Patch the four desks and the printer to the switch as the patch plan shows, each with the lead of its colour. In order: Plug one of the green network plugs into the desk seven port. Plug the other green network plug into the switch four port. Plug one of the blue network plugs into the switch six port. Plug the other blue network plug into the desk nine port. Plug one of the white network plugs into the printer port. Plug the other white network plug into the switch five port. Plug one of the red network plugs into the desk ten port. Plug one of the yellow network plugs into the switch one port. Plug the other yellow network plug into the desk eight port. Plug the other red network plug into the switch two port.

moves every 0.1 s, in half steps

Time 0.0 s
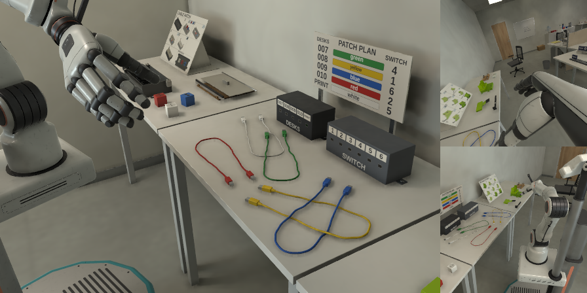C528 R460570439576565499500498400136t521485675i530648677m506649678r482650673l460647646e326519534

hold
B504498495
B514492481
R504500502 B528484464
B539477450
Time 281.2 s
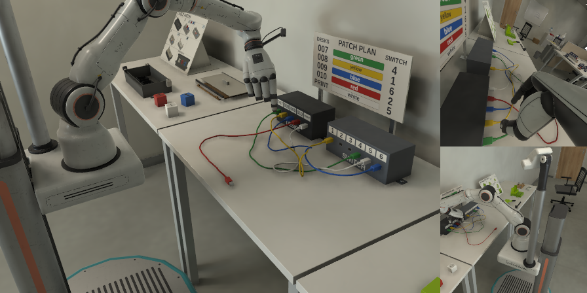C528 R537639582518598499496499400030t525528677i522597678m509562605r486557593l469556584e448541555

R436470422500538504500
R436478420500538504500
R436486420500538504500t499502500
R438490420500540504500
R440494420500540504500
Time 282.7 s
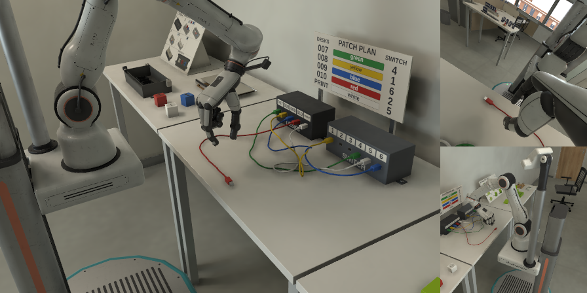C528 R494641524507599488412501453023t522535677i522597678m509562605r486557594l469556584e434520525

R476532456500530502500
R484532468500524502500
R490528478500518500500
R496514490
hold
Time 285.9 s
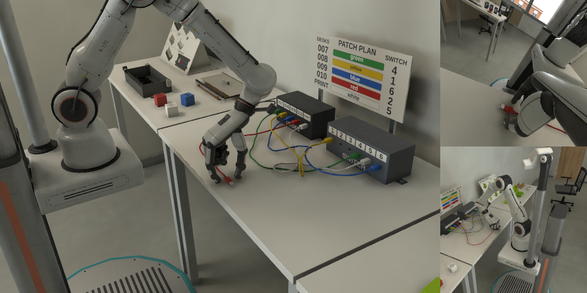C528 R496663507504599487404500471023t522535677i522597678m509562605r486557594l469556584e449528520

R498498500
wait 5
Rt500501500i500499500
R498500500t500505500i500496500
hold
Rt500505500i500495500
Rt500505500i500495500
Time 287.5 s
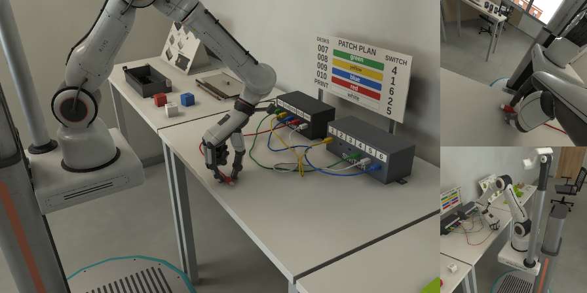C528 R495663507504599487404500471006t521546677i522586678m509562605r486557594l469556584e449528520

Rt500505500i500494500
Rt500505500i501494500
Rt500502499i500497499
Rt501510497i502490497m500500498r500500498l501500498
Rt502517494i503483493m500499495r500500496l501501496
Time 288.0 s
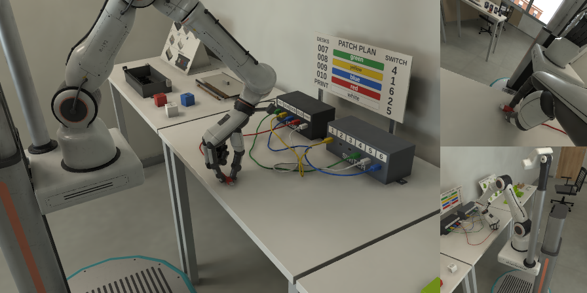C528 R495663507504599487404500471001t521549677i522582678m509562605r486557594l469556584e449528520

Rt502522492i504479492r500500496
Rm500500495r500500496l501501496
Rt502521493i503479492m500500495r500500496l501501497
Rr500501496l501501497
Rm500500496r500501496l500501497
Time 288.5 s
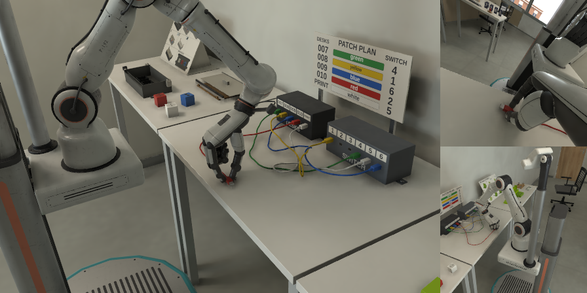C528 R495663507504599487404500471000t522551676i523581678m509561597r486557587l470557578e449528520

Rm500500496r500501496l500501497
hold
R502484500m500500496r500501496l500501497
R506464500
R516442502500494500500m500501497r500501497l500501497
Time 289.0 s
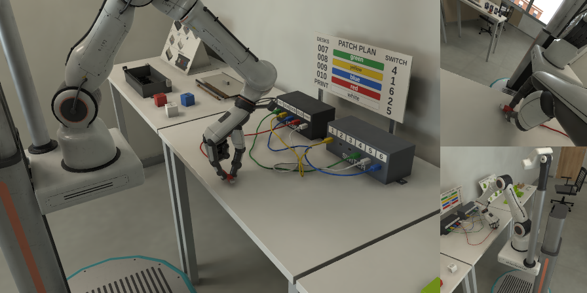C528 R496660507504599487404500471000t522551676i523581678m509562592r486559581l469559574e448527520

R526430504500484500500
R538434508498474500500m500502498r499502499
R544448510498466500500
R550460510498462498500
R552468510498462498500
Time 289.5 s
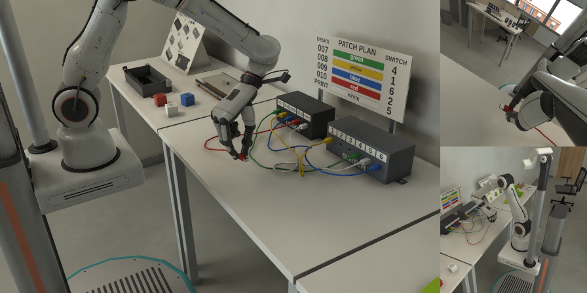C528 R507645509508599489415501448000t522551676i523581678m509564589r485560580l469560572e443524521

R552474510498462498500
R554480510500460496500
R554484510500460496500
R554486512498462498500
R554490512498462498500
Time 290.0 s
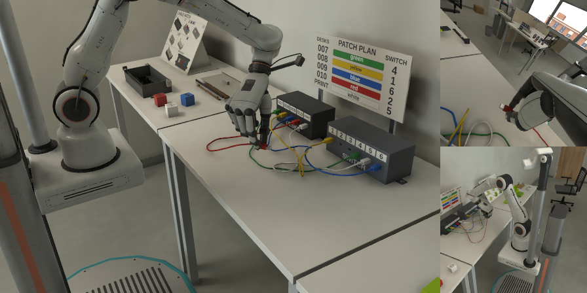C528 R522640512512599492439501421001t522551676i523581678m509564589r485560580l469560572e443525524

R556492510498462496500
R556494510498462496500
R556496512498460498500
R558500512498460498500
R558502514498462498500
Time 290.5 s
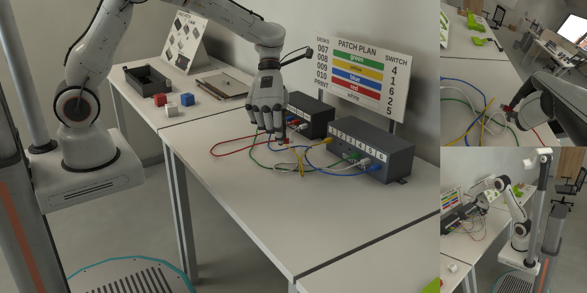C528 R538639516514599495471500404001t522551676i523581678m509564589r485560580l469560572e446527527

R558504514498462498500
R560506512500462498500
R562510512500462498500
R562512512498460498500
R562518516498462498500
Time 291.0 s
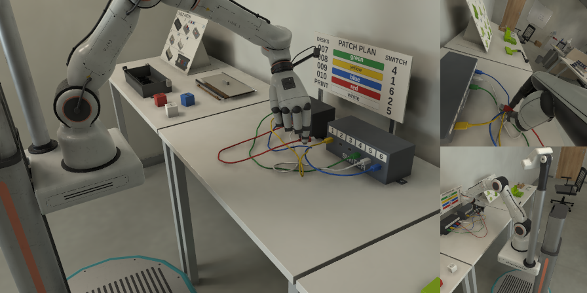C528 R555642520514599499507498400001t522551676i523581678m509564589r485560580l469560572e450531528

R564522516498462498500
R566530518500464496500
R564536520500470496500
R550536518500480496500
R534532510502490496500
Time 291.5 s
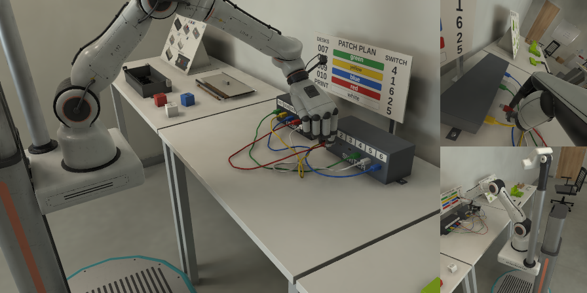C528 R572650525513599502535497406001t522551676i523581678m509564589r485560580l469560572e459538529

R518520504
hold
hold
hold
hold
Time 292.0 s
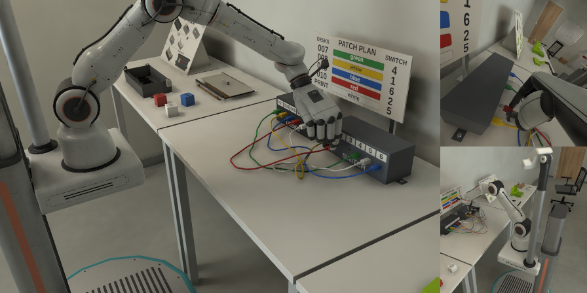C528 R574653526515599503536497407001t522551676i523581678m509564589r485560580l469560572e460540530

R500498500
R502498502
R504498502
R506498504
R506496504
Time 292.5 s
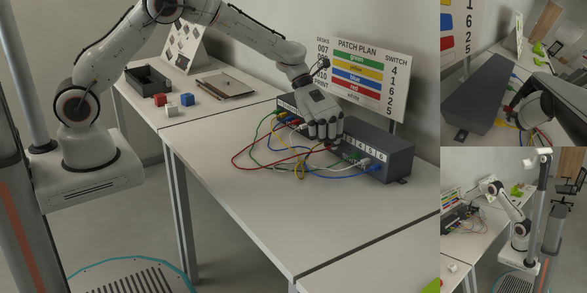C528 R576653526515599503536497407001t522551676i523581678m509564589r485560580l469560572e461541530

R504498504
R504498502
R506498502
R506498502
R504498504
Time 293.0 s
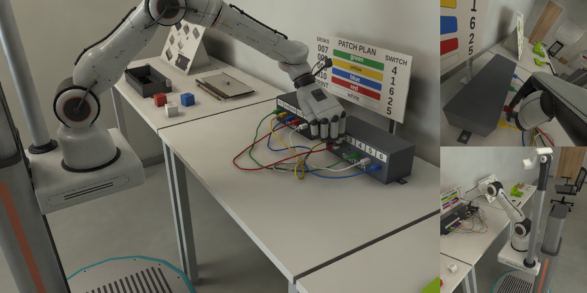C528 R577653527515599503536497407000t521551676i523581678m509564589r485560580l469560572e462542530

R506498504
R506498504
R506498504
hold
hold
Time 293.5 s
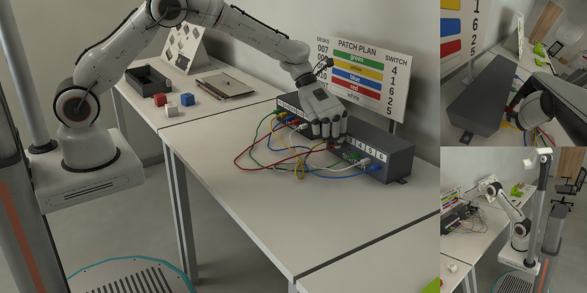C528 R578653528515599503536497407000t521551676i523581678m509564589r485560580l469560572e463544531

hold
R500498500t504525491i504476490r500501499
R500500500500500500500t505528489i505472488
R502500502500506500500t505529489
R504500506500512500500i505471488
R508498508500514500500
R512500508500514500500
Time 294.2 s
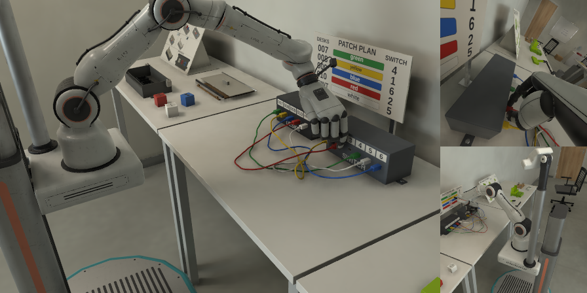C528 R579653528514599502529497404000t520554675i536580679m509564589r486561579l469560572e465546532

R510500510500512500500t507525490i493469485
R510500512500510498500t510524491i490469485
R510500512t514523492
R506502508t520525491i501470487
R506500506
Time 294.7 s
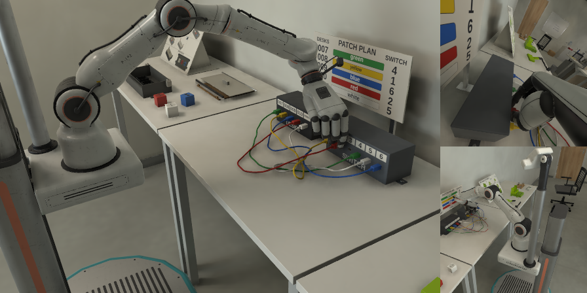C528 R581653529515599500521497402000t512555674i527581679m509564589r486561579l469560572e468551534

R506502506t522525491
hold
Rt523525490
hold
R502500504500500500500
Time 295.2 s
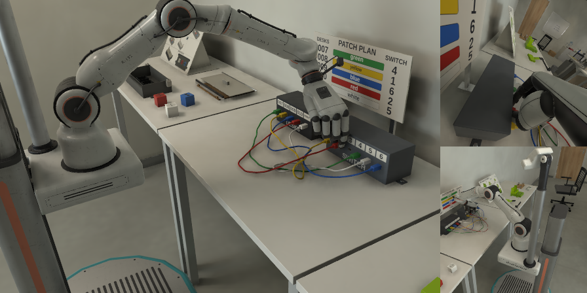C528 R581653530515599500521497402000t518553675i527581679m509564589r486561579l469560572e468551534

R502500502
hold
hold
R504500502500504500500
R506502504500506500500
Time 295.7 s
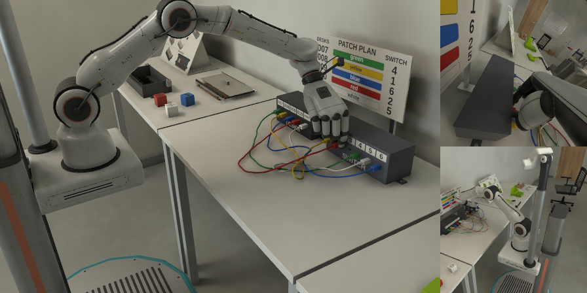C528 R581653530515599500519497402000t519553675i528581679m509564589r486561579l469560572e468552534

R506502504500506500500
R508502504
R508502504500502500500
Rt506526490
R506502504500502500500
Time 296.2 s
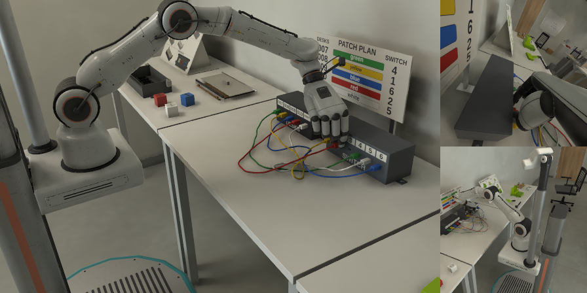C528 R582653530515599500517497402000t516554675i527581679m509564589r486561579l469560572e469553534

hold
hold
R500500502
R496500500500498500500t511525491
R494500498
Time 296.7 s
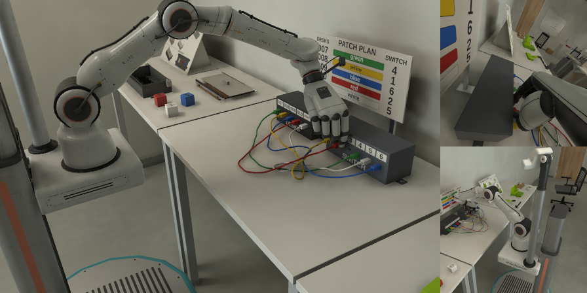C528 R582653530516599500518497402000t516554675i527581679m509564589r486561579l469560572e469552534

hold
hold
R494500498
R492500498
hold
hold
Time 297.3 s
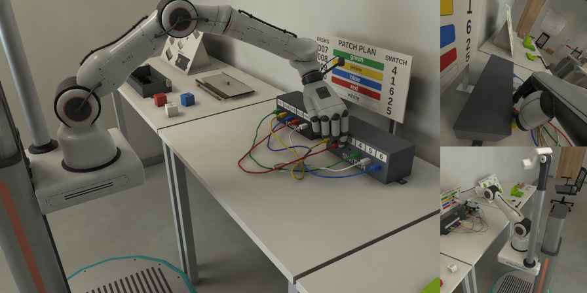C528 R581653530516599500518497402000t517553675i528581679m509564589r486561579l469560572e468551534

R496498498t507520493i500476490
R498498500500500500500t502507498i499492497
R498496500t500499500i500501500
R498496500i500501500
R498492500t501498500i501501500
R498490500t501498500i500502500
